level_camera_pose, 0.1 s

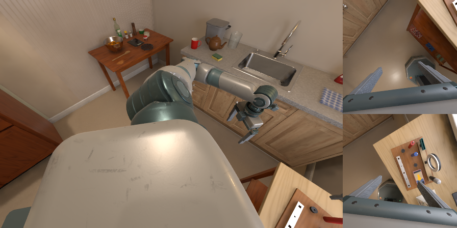R 604 544 -53, 1 100 0, 17 0 -98, 128. L 343 605 323, 0 100 0, 17 0 -99, 128. Base. Head 80 54. Camera 1660, 0 82 58, 100 0 0
R651636237501600500517500402128 L586651331500600500517500401128 B500500500 E500500

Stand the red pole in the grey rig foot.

L586651330500600500517500401128 B540533508
